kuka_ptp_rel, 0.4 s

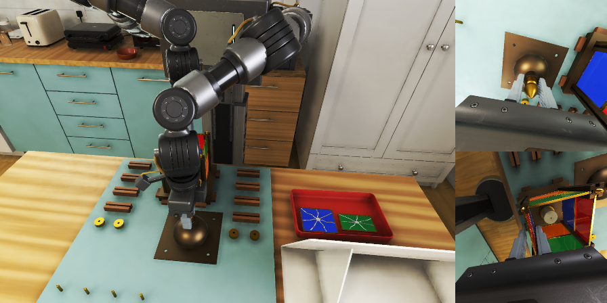R joints 117 -2 -110 113 -61 17 109, 407 0 163, 0 0 -100, 100 9 0, 20. L joints 102 -5 -129 59 -60 30 74, 629 60 82, 0 0 -100, -99 -10 1, 29. Torso joints 780. Base. Camera 1005 224 610, -77 -14 -63, -19 98 1

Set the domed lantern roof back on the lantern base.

R: PTP_REL {A1 0.45, A2 0.14, A3 0.34, A4 0.06, A5 -0.15, A6 0.52, A7 0.03}
R: GRIP(21.8)
L: PTP_REL {A1 0.40, A2 0.09, A3 0.17, A4 0.23, A5 -0.24, A6 0.15, A7 0.01}
L: GRIP(0.0)
